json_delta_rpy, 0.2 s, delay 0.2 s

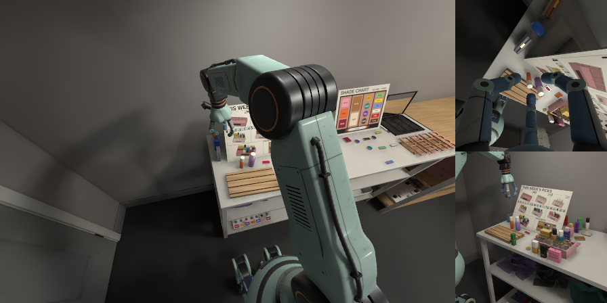R 559 77 208, -1 -13 -99, 17 -98 12, 40, tips 0 -28 146, 24 14 146, -24 14 147. Base. Camera 48 191 693, 62 -16 -77, -25 -97 0

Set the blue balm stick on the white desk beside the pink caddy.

{"arm": {"position": {"x": 22.7, "y": 11.7, "z": -26.4}, "rotation": {"roll": -0.1, "pitch": -0.4, "yaw": -2.3}}}
